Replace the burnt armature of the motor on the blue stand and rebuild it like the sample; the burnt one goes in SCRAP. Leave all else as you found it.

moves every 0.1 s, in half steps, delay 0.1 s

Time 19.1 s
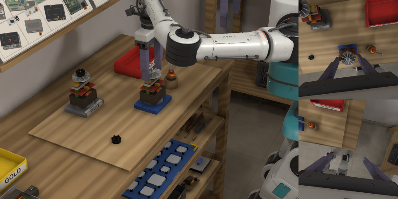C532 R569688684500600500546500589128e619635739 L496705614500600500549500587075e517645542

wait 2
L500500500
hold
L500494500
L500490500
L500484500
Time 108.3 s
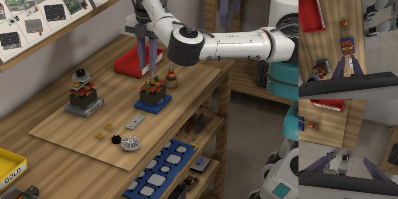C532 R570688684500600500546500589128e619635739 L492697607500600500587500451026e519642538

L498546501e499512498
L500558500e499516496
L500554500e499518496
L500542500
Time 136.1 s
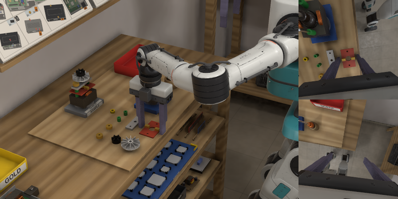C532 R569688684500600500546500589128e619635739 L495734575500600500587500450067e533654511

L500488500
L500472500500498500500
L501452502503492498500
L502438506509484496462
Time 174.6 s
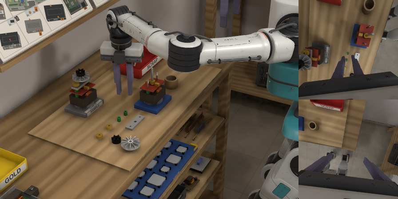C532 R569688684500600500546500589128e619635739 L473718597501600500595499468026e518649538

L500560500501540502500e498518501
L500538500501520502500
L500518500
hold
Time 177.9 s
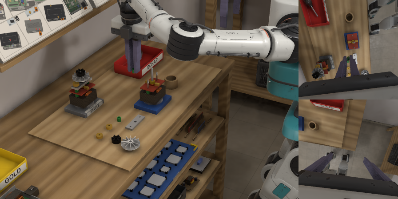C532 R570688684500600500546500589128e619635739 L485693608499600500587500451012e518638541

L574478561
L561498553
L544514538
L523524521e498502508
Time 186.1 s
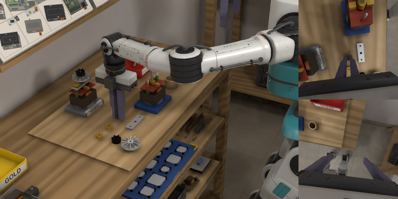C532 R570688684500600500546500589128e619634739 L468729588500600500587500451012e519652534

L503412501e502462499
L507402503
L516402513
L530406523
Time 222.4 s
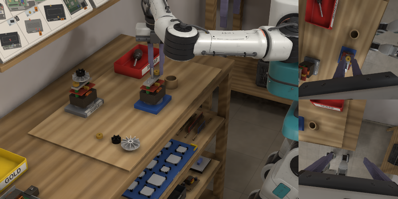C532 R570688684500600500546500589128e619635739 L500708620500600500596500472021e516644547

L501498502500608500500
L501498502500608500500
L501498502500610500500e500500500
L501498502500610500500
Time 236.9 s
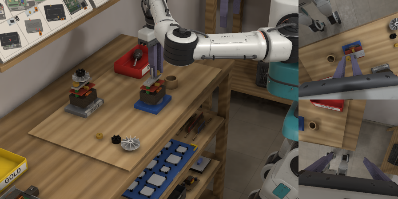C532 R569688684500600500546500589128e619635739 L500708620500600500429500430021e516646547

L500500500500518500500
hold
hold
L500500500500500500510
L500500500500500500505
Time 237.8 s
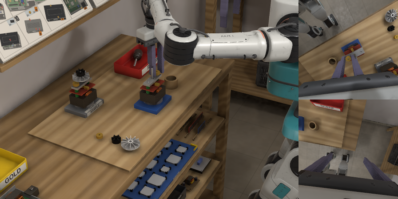C532 R570688684500600500546500589128e619635739 L500708620500600500423500436025e516646547

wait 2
L500484500
L500468500
L501446502500498500500
L500434500500494500509
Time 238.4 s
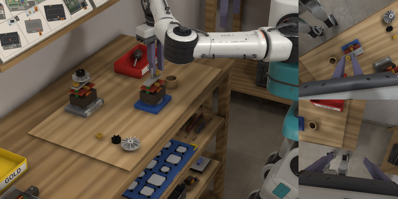C532 R569688684500600500546500589128e619635739 L500703620500600500423500436025e516643547

L491444489500480500500
L480464477499464498500e505480489
L460484454499448498500e508486473
L445498435500436500500
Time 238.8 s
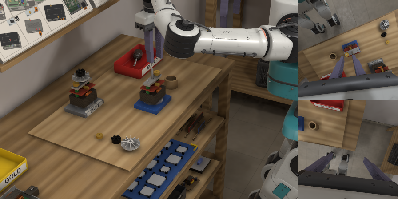C532 R570688684500600500546500589128e619635739 L497692617500600500438500421034e517639544

L435500423500430500500
L432500418498426501500
L432502418498424501500
L431502416498424501500
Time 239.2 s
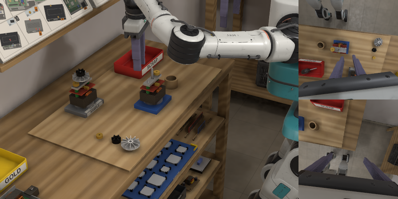C532 R569688684500600500546500589128e619635739 L482692599500600500489500401034e520641535

L429502418500422500500e509498477
L430504419500420500500e508498483
L435514423498418501500e505502489
L438530428498414501500e503510493
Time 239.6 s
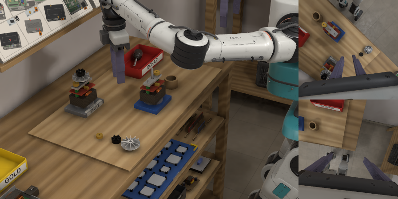C532 R570688684500600500546500589128e619635739 L467693581501600501548500412034e521641531

L445546438498410501500e501516497
L457564449498410501500e497520499
L470580465498410501500
L479592475498412501500
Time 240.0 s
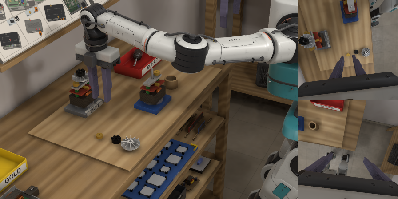C532 R570688684500600500546500589128e619635739 L456705568501600500593499463034e521646531

L487590487499424503500
L495580496499438503500
L500560500500460500500
L501538502500482500500
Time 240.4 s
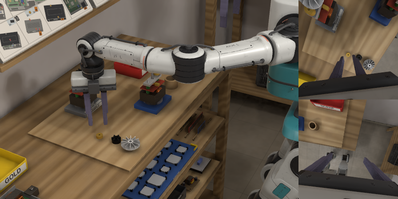C532 R569688684500600500546500589128e619635739 L454724566500600500599500516034e520653531

L499518503
hold
L500500500500500500500
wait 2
L500512500
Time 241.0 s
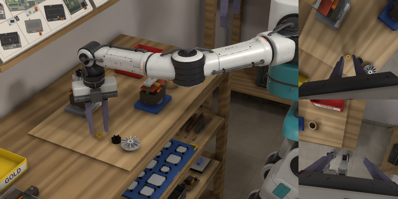C532 R569688684500600500546500589128e619635739 L454728566500600500598500521034e520654532

L500524500
L500528500
L500522500
L500512500
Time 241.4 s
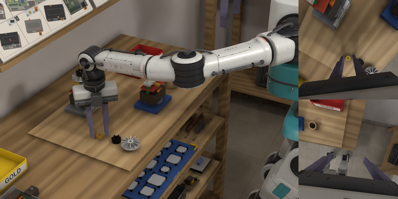C532 R569688684500600500546500589128e619635739 L454732566500600500598500521034e520656532

hold
hold
L500500500501500502476
hold
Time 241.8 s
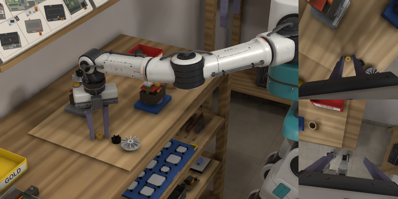C532 R569688684500600500546500589128e619635739 L454733566500600500598500521034e520656532

L500500500500500500500
hold
hold
hold
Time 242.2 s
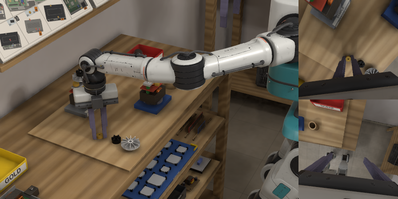C532 R569688684500600500546500589128e619635739 L454733566500600500598500521021e520656532

hold
hold
L500486500
L500468500500498500500e499480498
L500448500500488500500
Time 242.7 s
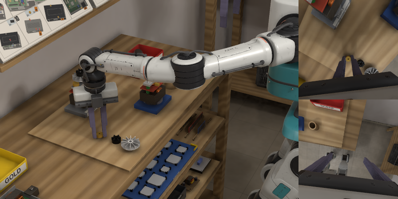C532 R569688684500600500546500589128e619635739 L454730566500600500598500522021e520654531

L500432500500472500500
L501418502500448500500
L504408502499428498500
L511408509499418498500
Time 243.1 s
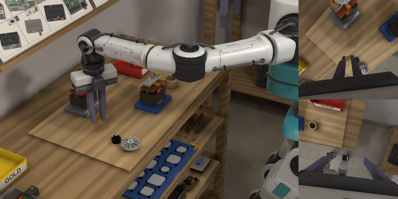C532 R569688684500600500546500589128e619635739 L454712566500600500583500556021e521648531

L518416520500412500500e501462504
L527430530500410500500
L534440537502410499500
L542454546502410499500
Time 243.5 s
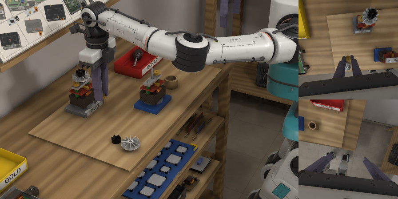C532 R570688684500600500546500589128e619635739 L460696572499600500529500596021e521642531

L552466554502410499500
L562478565501410497500e503486501
L566488571501410497500e498488508
L569496576502412499500e496490512
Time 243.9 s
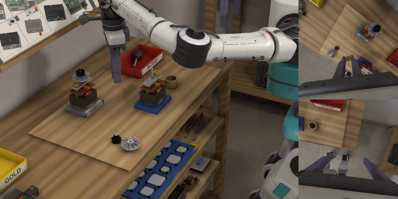C532 R569688684500600500546500589128e619635739 L473691586500600500462500593021e522639531

L572500577502414499500e495490515
L570500574502416499500
L564502568502422499500
L549508552502434499500
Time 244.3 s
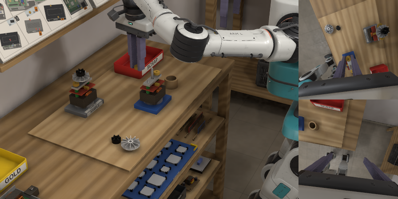C532 R570688684500600500546500589128e619635739 L488691602499600500415500553021e520637536

L532516534502448499500
L517524518502466499500
L506528506500484500500
L500518500500494500500
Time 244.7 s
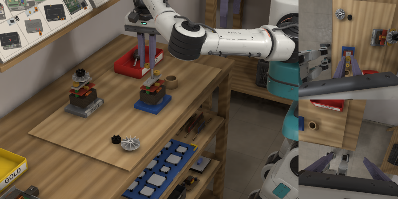C532 R570688684500600500546500589128e619635739 L493695607500600500404500528021e519638538

hold
L499500498
hold
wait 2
L500514500
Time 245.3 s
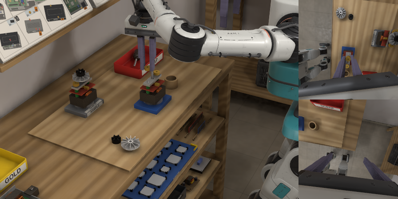C532 R569688684500600500546500589128e619635739 L492696607500600500404500527021e519638537

L497530499
L497540499e499510498
L500542500e498508501
L502534499
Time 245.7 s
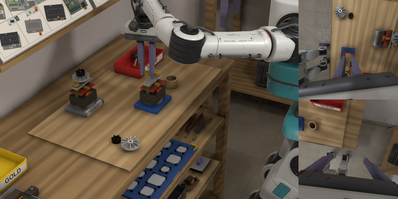C532 R569688684500600500546500589128e619635739 L492703607500600500404500527021e519641537

L500522500
L500510500
hold
hold
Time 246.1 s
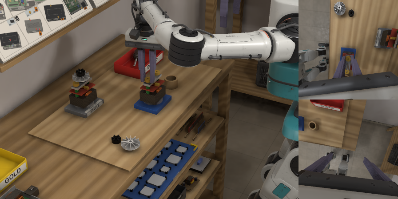C532 R570688684500600500546500589128e619635739 L492707607500600500404500527021e519642537

L500500500500546500500
L500500500500592500500
L500500500500606500500
L500500500500608500500e500500500
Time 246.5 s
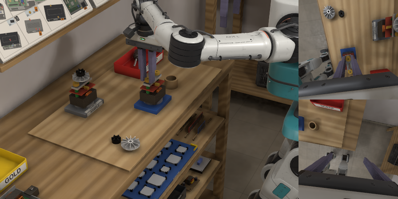C532 R569688684500600500546500589128e619635739 L492707607500600500425500566021e519643537

L500500500500610500500
L500500500500610500500
L499500498500608500500
L499500498500608500500e500500500
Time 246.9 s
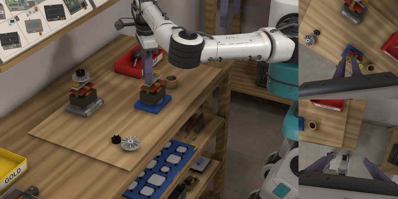C532 R569688684500600500546500589128e619635739 L492707607500600500499500600021e519644537

L499500498500608500500
L499500498500610500500
L499500498500610500500e500500500
L499500498500608500500
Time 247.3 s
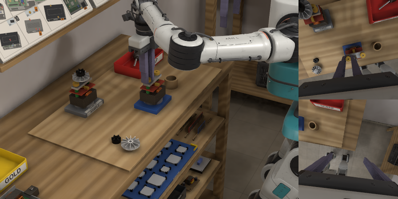C532 R570688684500600500546500589128e619635739 L492707607500600500574500568021e519644537

L499500498500608500500
L499500498500608500500
L499500498500610500500e500502500
L499500498500610500500
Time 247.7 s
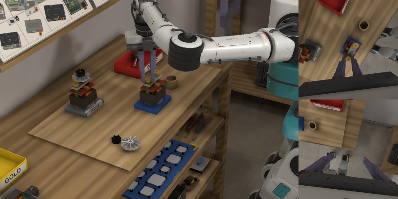C532 R570688684500600500546500589128e619635739 L492707607500600500600500491021e518645537

L499500498500608500500
L499500498500608500500e500500500
L499500498500610500500
L499500498500610500500
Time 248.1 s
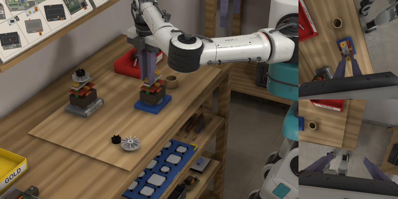C532 R570688684500600500546500589128e619635739 L492707607500600500560500420021e518646537

L499500498500608500500e500500500
L497500499500608500500
L497500499500610500500
L497500499500602500510e500502500
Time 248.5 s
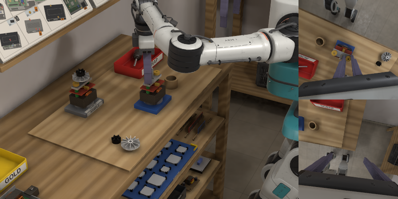C532 R570688684500600500546500589128e619635739 L492707607500600500481500402021e518647537

L497500499501562502505
L497500499501522502500
hold
hold
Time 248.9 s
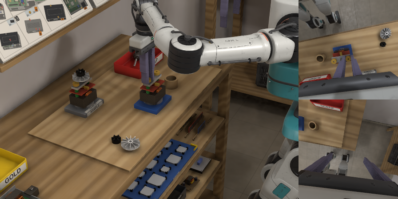C532 R570688684500600500546500589128e619635739 L492707607500600500445500417023e518647537

hold
L501500502500492500500
L501500502500454500500
L500500500500414500500e499494503
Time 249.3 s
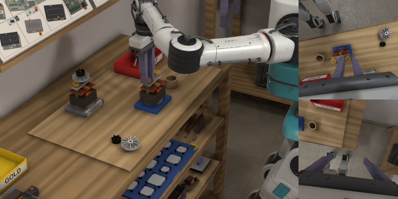C532 R570688684500600500546500589128e619635739 L492707607500600500451500413026e518647537

L500500500500398500500
L500500500500394500500
L502502499500394500500
L500500500500394500500e502494496
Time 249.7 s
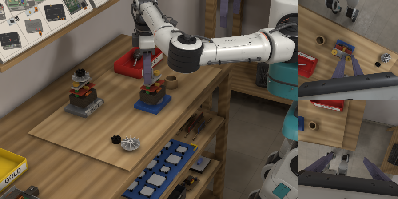C532 R570688684500600500546500589128e619635739 L492707607500600500527500404026e518647537

L500500500500394500500
L500500500500394500500
L500500500500394500500e500496500
L500500500500394500500
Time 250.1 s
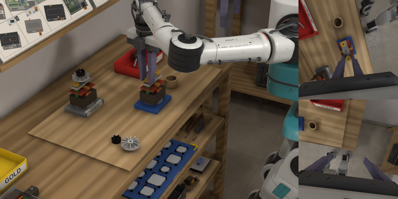C532 R570688684500600500546500589128e619635739 L492708607500600500588500453026e519646537

L500500500500394500500
L500500500500396500500e502492499
L500500500500394500500
L501500502500394500500
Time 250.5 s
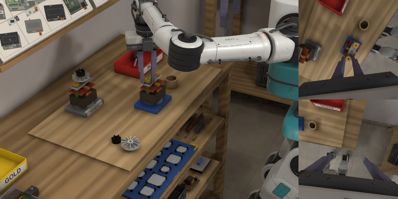C532 R570688684500600500546500589128e619635739 L492707607500600500595500531026e519644537

L500500500500394500500
L500500500500394500500e500496500
L500500500502394499500
L500500500502394499500
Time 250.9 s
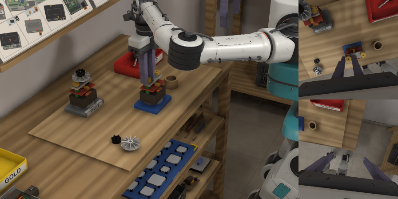C532 R569688684500600500546500589128e619635739 L492707607500600500542500591026e519644537

L499500498500394500500e502492499
L500500500500396500500
L501500502500396500500
L500500500500394500500
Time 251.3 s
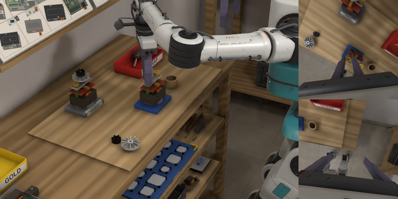C532 R570688684500600500546500589128e619635739 L492707607500600500464500593026e519643537

L500500500500394500500e502490499
L500500500500394500500
L500498500500394500500
L500500500500402500500
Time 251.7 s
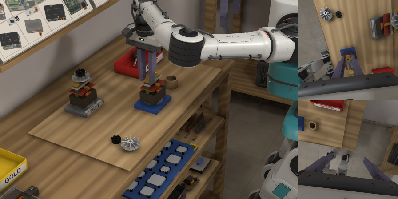C532 R570688684500600500546500589128e619635739 L492707607500600500407500538026e519642537

L500500500500440500500
L500500500500480500500
hold
L500500500500500500485
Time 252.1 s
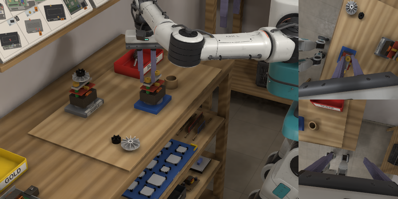C532 R570688684500600500546500589128e619635739 L492707607500600500400500501026e519642537

hold
hold
hold
hold
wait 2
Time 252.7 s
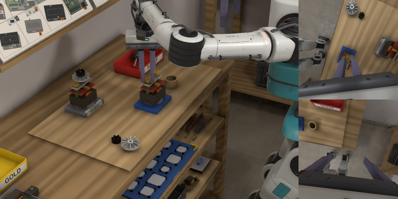C532 R570688684500600500546500589128e619635739 L492707607500600500400500501020e519642537

hold
L498500501500546500500
L498500501500592500500e500500500
L500500500500608500500
L500500500500610500500
